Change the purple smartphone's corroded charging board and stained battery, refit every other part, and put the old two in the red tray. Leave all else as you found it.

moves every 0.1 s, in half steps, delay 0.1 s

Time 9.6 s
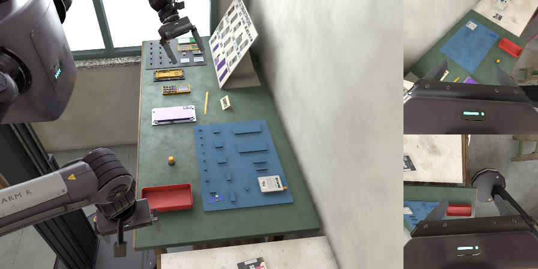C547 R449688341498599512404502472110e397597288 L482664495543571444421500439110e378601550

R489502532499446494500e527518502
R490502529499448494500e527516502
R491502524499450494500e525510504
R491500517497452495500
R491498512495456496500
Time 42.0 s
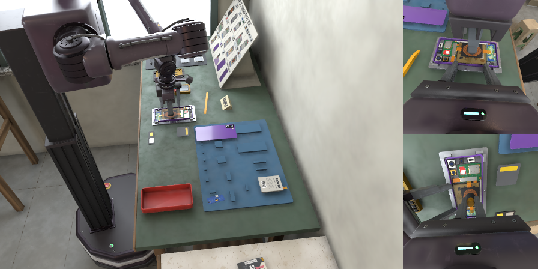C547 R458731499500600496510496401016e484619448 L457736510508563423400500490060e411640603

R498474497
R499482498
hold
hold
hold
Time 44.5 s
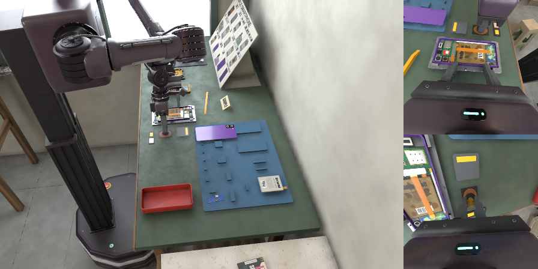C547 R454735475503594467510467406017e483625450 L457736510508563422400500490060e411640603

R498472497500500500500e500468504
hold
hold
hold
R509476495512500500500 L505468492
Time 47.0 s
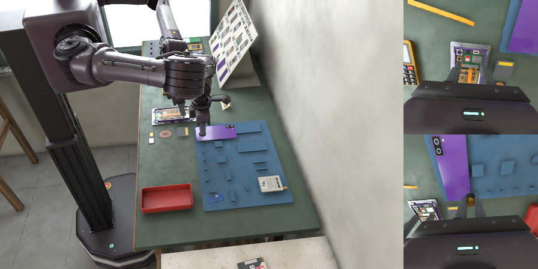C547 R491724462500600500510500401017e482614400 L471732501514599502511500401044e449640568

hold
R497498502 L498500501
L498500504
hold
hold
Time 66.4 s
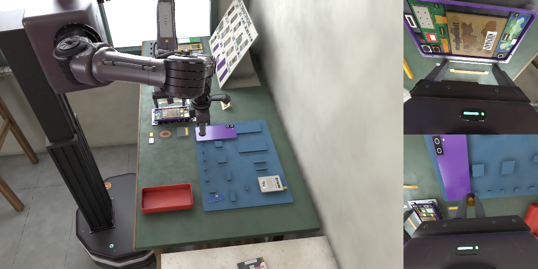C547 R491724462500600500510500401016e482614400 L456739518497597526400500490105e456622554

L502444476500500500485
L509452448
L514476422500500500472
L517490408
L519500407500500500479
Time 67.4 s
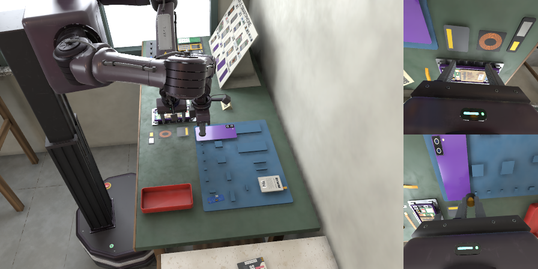C547 R491724462500600500510500401016e482614400 L462734488497597526400500490070e458624530

hold
hold
L497498502
hold
L498498504
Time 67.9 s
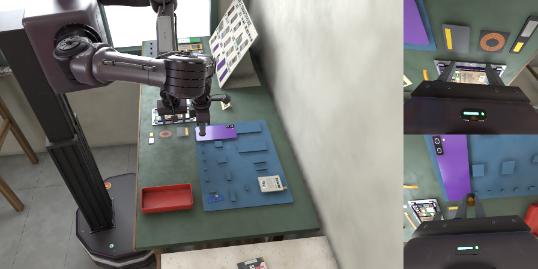C547 R491724462500600500510500401016e482614400 L462736489497597525400500490070e458625530

L498500504
L498502501
L497504499
L497506499
L498504497
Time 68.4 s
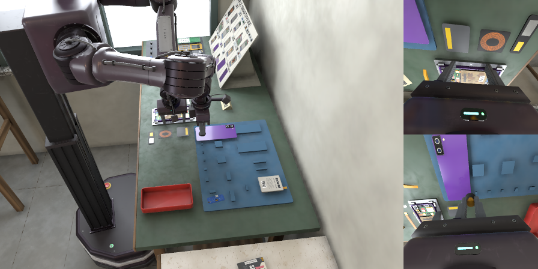C547 R491724462500600500510500401016e482614400 L462736489497597526400500490070e458625530

L499500494
L498486497
L498470501
L498476504
L497490502
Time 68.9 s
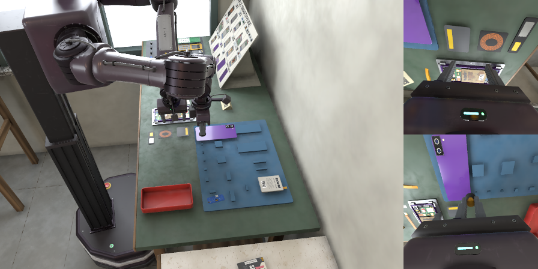C547 R491724462500600500510500401016e482614400 L462733488497597526400500490070e458624530

hold
hold
L494494517480500498505
L492488533460500496512
Re501500502 L488492542448500494500e473474665
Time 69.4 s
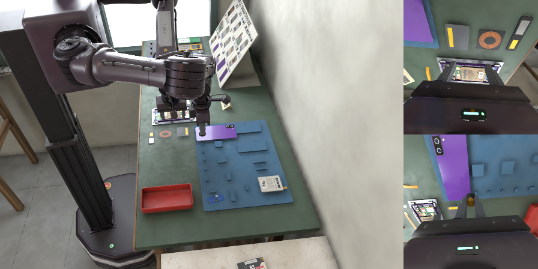C547 R491724461500600500510500401016e482614400 L462731489498598520400500490070e459622537

L486498543440500494519e446488679
R478500522499500498500 L487500540436500494500e422502674
R454502548 L487500540436498494500e400510660
R438502567497500499500 L487496540433500493508
R431502576 L488496542430500493500e363548621
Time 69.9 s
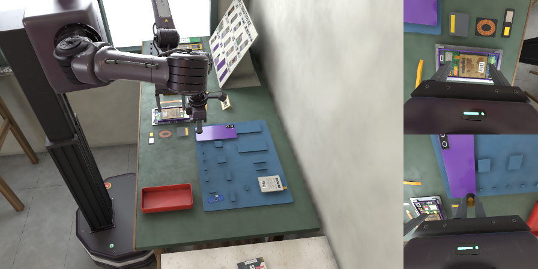C547 R487724467500600500510500401016e484615405 L459730501503594465401500490089e442620583

R430502579497500499500 L489502544435500492503e372562586
R429504577 L490518541449500493500e407562546
R431504576 L491526528467500496500e450546518
R432504573498500501500 L496526505e482536501
R439514562 L499518491497500499500e501522495
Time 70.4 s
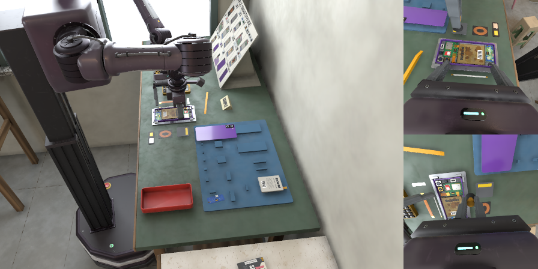C547 R468725490501600498510498401016e487620429 L457733511508564423400500490100e414633603

R456530547
R472536528 L500502496
R487526510 L500502496
R497514499
R500506496
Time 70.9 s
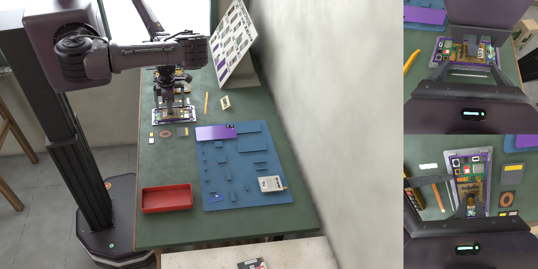C547 R458732501500600496510496401016e485627445 L457735511507563422400500490100e414636603

hold
hold
R500498496
R500490496
R500478496
R500472496499500498500
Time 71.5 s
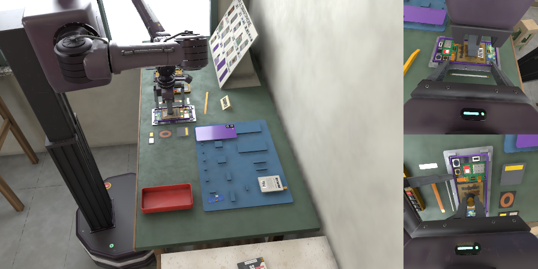C547 R458732501500600497510497401016e485627445 L457735511507562422400499491100e414636603

R498480497
hold
hold
hold
hold
hold
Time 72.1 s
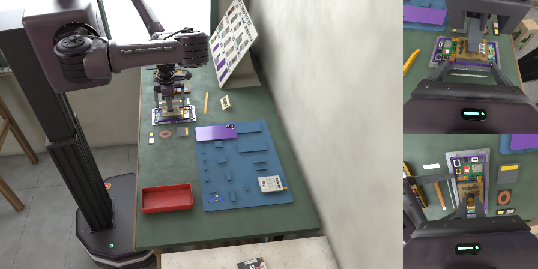C547 R458728501501600496510496401016e485625445 L457735511507563422400499490100e414636603

R500498496
hold
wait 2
R502484464 L511476491502498499460
R505472430 L519454489502498499460
R506480408e514474417 L513466490502500499460
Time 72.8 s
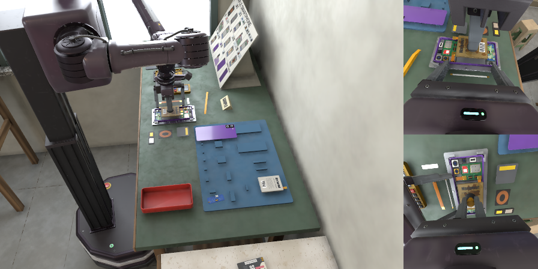C547 R458727498501600496510496401016e486624441 L458733510507563422400499490100e414635603

R508494395e507480410 L503488493
R508500393e499484401
R506500394 L498500501500500500460
R506500394 L498500501500500500460
R508500393 L497500499500500500460
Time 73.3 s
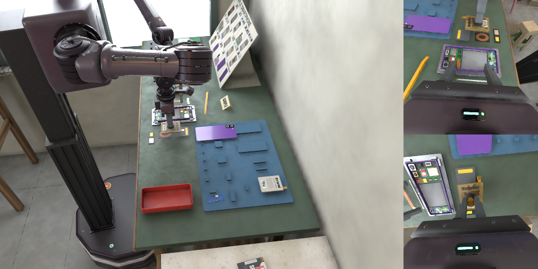C547 R460724470501600497510497401016e486618414 L460729509508563423400500490057e414633603

R508500393e451508371 L498498497500500500460
R505500392e427520362 L498498497500500500472
R505500392e408524366
R506500394e393520375 L497500499
R506500394
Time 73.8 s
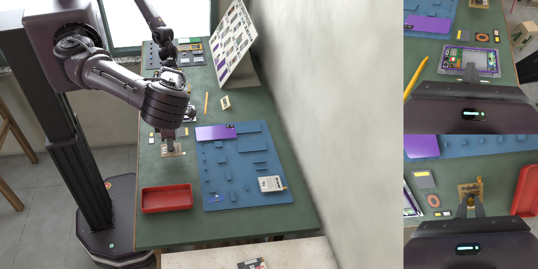C547 R463724441501600497510497401016e469621378 L460729509508563423400500490000e414633603

R506498394
R508500395
R508500393
R508498393
R506500401
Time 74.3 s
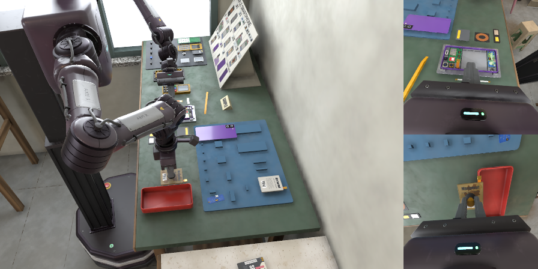C547 R465725411501600497510497401016e432623355 L460729509508563423400500490000e414633603

R502500441
R500498484
R500498500
R499498503
hold
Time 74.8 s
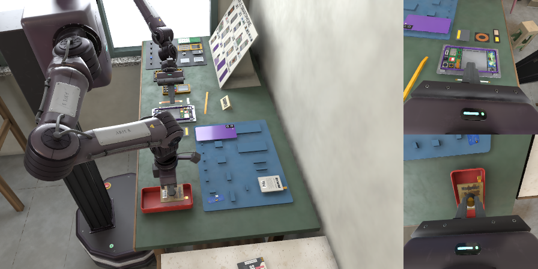C547 R466725397501600496510496401016e418623352 L460729509508563423400500490000e414633603

hold
R495498503
L496498500
R498498504 L497498502
hold
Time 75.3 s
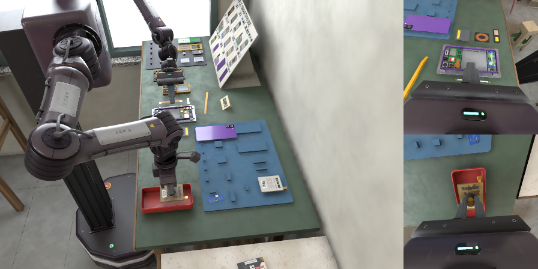C547 R466725397501600496510496401016e418623352 L460729509508563423400500490000e414633603

hold
hold
R496516500
R494534501
R497538502
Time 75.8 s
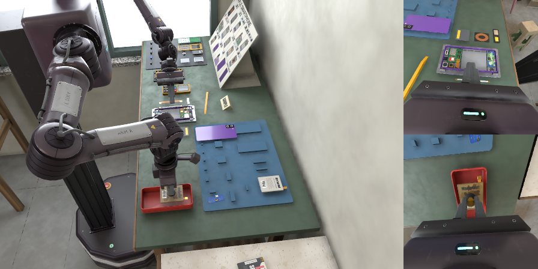C547 R465727397500600496510496401016e419623352 L459729509508563423400500490000e414633603

R498532501
R498524501
R496518500497502499500
R497508502487500498500
R495508503476500498500
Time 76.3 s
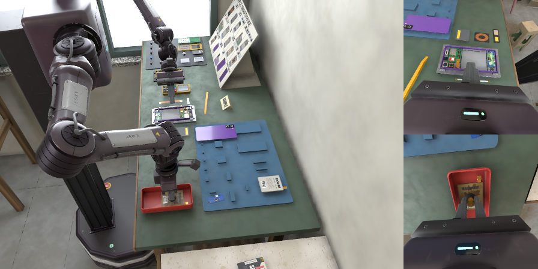C547 R465734398501600494509494401017e425623353 L459729509508563423400500490000e414633603

R496508505471500499500
R495508503471500499500
R495508503471500499500e598518547
R497506502471500499500e595524550
R497506502483500499500
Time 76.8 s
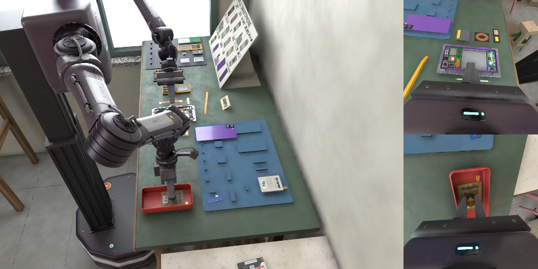C547 R465734399503594467509467406017e447625361 L460729509508563423400500490000e414633603

R497504499
R496488498
R496470498
R499474498
hold
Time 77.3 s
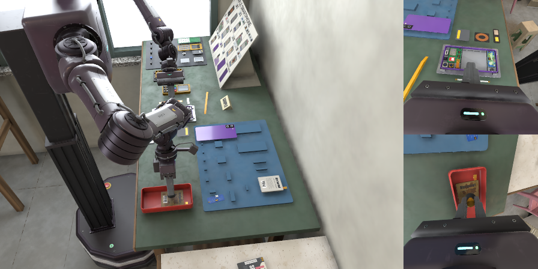C547 R465730398504593463509463408016e452626364 L460729509508563423400500490000e414633603

hold
R498498501
R497494502502500499500
R496470512512500500500
R491450528522500501500
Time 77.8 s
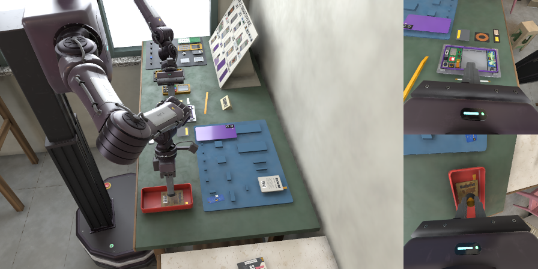C547 R465728399504593464509464407016e451626363 L460729509508563423400500490000e414633603

R483462557520500502500
R478482585511500503500
R480494600507500503500e603504564
R481500605508500502500e606494584
R478500604507500500500e605482598 Le502502499
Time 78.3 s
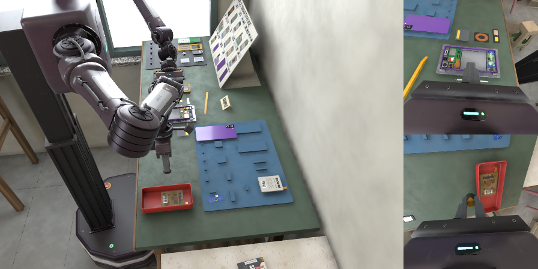C547 R461721420502597478510478403016e457624367 L460729509508563423400500490000e414633603

R473496600507500500500e593480610
R472498598507500500500e579486613
R475500599507500500500e562486616 Le503504498
R477500602508500502500e550486619
R478500599508500502500e535498605
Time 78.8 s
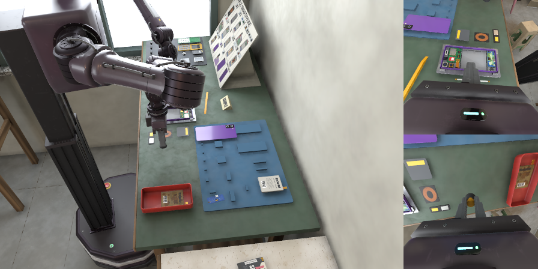C547 R455721448502599484510484402016e481620398 L459729509508563423400500490000e414633603

R478498599508500502500e522494603
R478498599509500499500e514490606 L499500494
R478498597509500499500e505498595 L501504471
R477500598508500502500e499510584 L504512451
R479502594508500502500 L505520453
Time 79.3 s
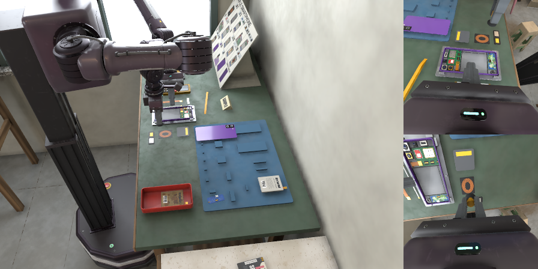C547 R449721476501600491510491401016e487619428 L460730505508563423400500490000e415634602

R481508588507500500500 L504524467
R485528565506500499500 L500522484
R489544539 L497514495
R495532515 L499506498
hold
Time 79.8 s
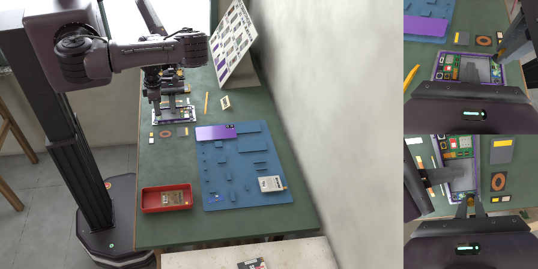C547 R445728495501600495510495401016e485625446 L461735500508563422400500490000e421640598

hold
hold
hold
hold
hold
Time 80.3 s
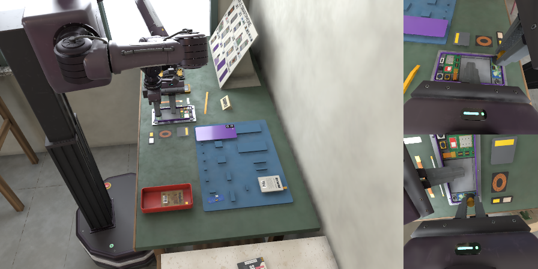C547 R446729495501600496510495401016e485626446 L461735500508562422400500490000e421640598

R501498497
hold
hold
hold
R498512497501500502500
R498524497
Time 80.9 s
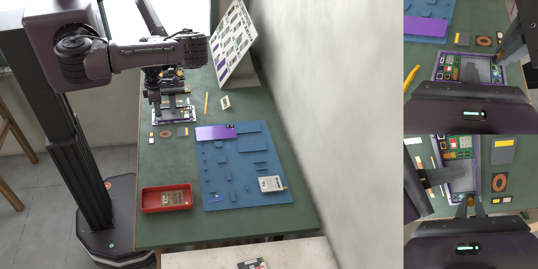C547 R446728495501600496510495401016e485626446 L461735500508562422400500490000e421640598

R498524497
R501518497502500499500
R499508498
hold
hold
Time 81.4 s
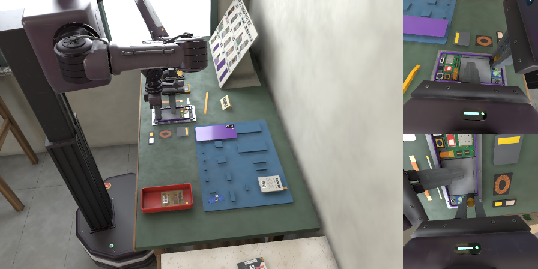C547 R446733494501600497510496401016e485629445 L461735500508562422400500490000e421640598

R499502498501500497500
R499498498500500493500
R499496498501500490500
R496492498
R498480497499500503500
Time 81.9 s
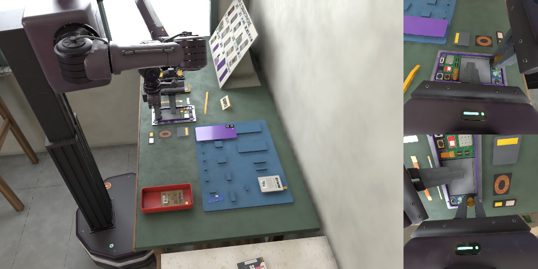C547 R446733495505600497510496401017e484629447 L461735500508562422400500490000e421640598

R501472497499500510500
R501480497499500510500
hold
hold
hold
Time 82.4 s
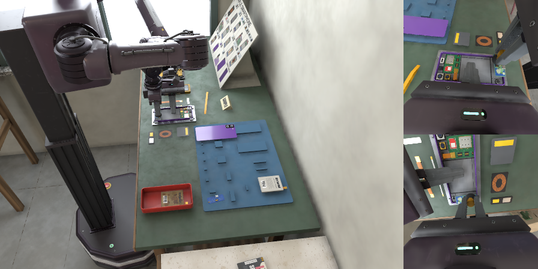C547 R446728494500600496510496401016e485627444 L461735500508562422400500490000e421640598

hold
hold
R498500497
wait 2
R499484468e508480474 L495474503
R503470435 L494446510503500501521
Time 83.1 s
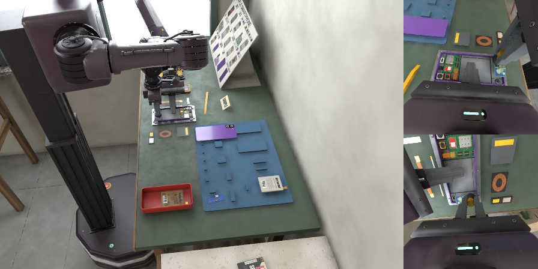C547 R446729494500600496510496401016e485627445 L461735500508562422400500490000e421640598

R503478412 L495436526504500500500
R504494397 L492444549507500500540
R505500395 L491456571507500500540e455448527
R505500395 L488470586510500501540e449460524
R505500395e479496371 L489474591511500503540e433476524
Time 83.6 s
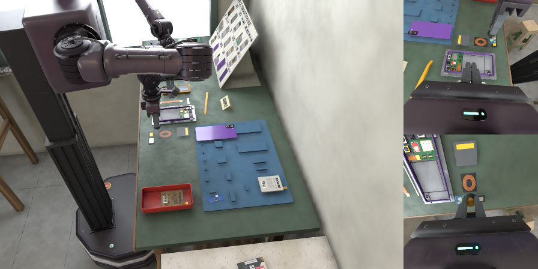C547 R447725471500600497510497401016e487621422 L459721511508566426401500489009e410628606

R505500395e458514351 L487476592511500503540e435484520
R503500396e435522343 L486476590510502501540
R505500395 L488476582510502501540
R506502396 L493486551507500500538
R504502402 L498496520503500501500
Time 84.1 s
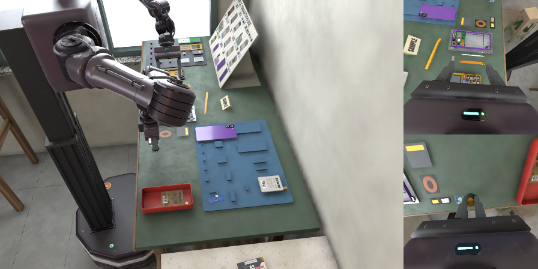C547 R449724442500600496510496401016e472623382 L457714536507573432401500490081e393621610

R505500406500502500500
R503500412e337514411
R502500410e335516438
R503500400e339502461
R505500395
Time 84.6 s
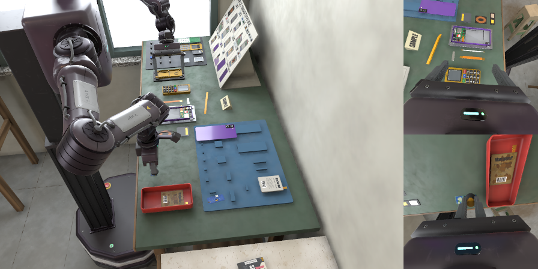C547 R450725416500600497509497400016e429624354 L457713538507574433401500490105e391622611

R504500393
R503500412
R501500455
R500500488
hold
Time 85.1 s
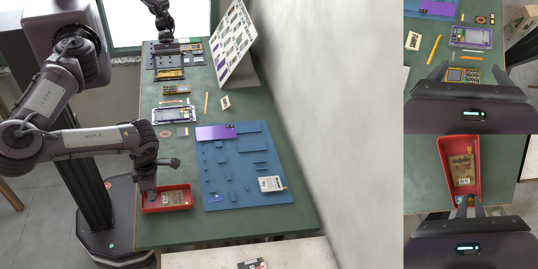C547 R451725392500600497509497400016e400621353 L456713538507574433401500490105e391622611

hold
hold
hold
R497498502
R498498504
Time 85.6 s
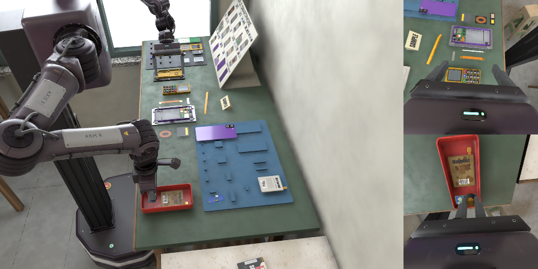C547 R451725392500600496509496400016e400621353 L457713539507574433401500490105e391622611

hold
hold
hold
R528512504e539514495
R555526507e578516493
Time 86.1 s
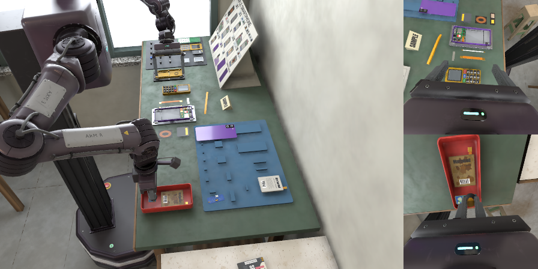C547 R451725393500600496509496400016e401621353 L457713539507574433401500490105e391622611

R544538504500498500500e579500495
R519546500e560490499
R502536499e536494502
R496522500498500497500e525496504
R496518500486500497500e546502503
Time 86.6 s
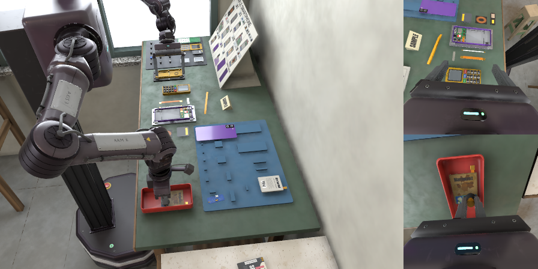C547 R460734393500600496510497401017e417622352 L457713539507574433401500490105e391622611

R495518503477502500500e573510510
R495516503472502500500
R497514502471500499500
R496512500473500498500e598520535
R496510500475500496500e593526542
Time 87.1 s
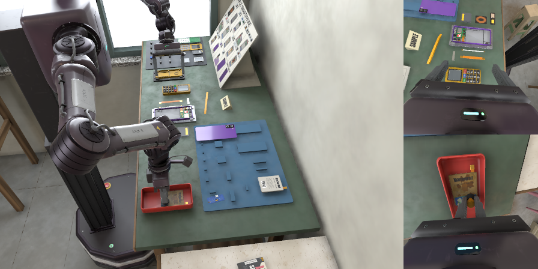C547 R460734394502597475510475404017e435623355 L457713539507574433401500490105e392621611

R497510499485500498500e562518533
R497508499496500500500e524508513
R498492497
R498474497
R495476496
